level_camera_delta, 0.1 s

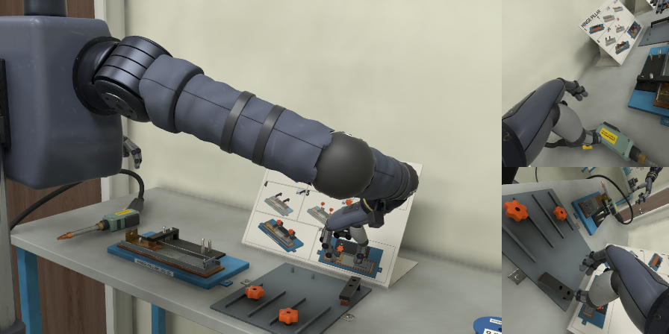R 213 444 1076, 13 95 27, -90 0 44, 33, tips 15 22 124, 24 70 125, 6 71 125, -10 40 66, -21 38 59. L -359 365 1490, 27 96 -9, -94 24 -22, 74, tips 15 -2 125, 23 -91 125, 7 -91 125, -10 -40 66, -22 -39 59. Base. Camera 535, 1 23 97, 100 -3 0

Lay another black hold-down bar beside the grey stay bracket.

R514519492500499500501t500500500m500500500r500500500l501500500 L500500500500500500501t500500500m500499500r500500499l500500500 B500500500
